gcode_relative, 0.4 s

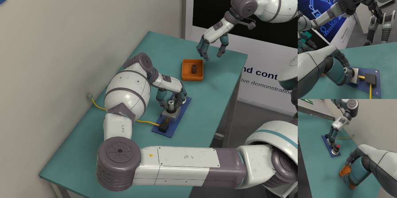R 629 -102 164, 0 0 -100, 50 86 0, 36, tips 21 30 153, 30 86 154, 5 86 154. L 597 181 84, 0 -1 -100, 49 87 -1, 31, tips 22 -35 153, 29 -85 155, 6 -87 154. Camera -91 823 1133, 54 -42 -73, -65 -75 -5

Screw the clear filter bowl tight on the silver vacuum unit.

T1 G91 G1 X0.0 Y-0.1 Z0.0 A0.0 B0.0 C0.0 S35.7
T2 G91 G1 X3.0 Y0.7 Z-0.1 A0.0 B0.0 C-30.4 S16.1
T2 M100 (thumb) -0.9 1.1 -0.2
